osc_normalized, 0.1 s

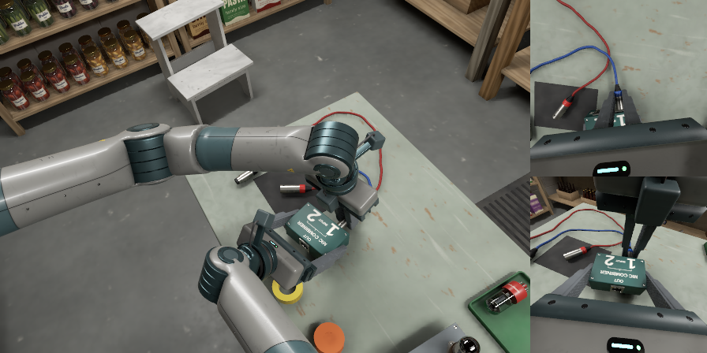R 669 148 26, 77 22 -60, 28 -96 0, 110. L 739 143 30, 17 2 -99, 27 -96 2, 17. Camera 475 -191 770, 19 56 -81, 88 -46 -12

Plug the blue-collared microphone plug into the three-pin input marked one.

[0.000, 0.000, 0.000, 0.000, 0.000, 0.000, -0.55, 0.000, 0.000, 0.000, 0.000, 0.000, 0.000, 1.00]
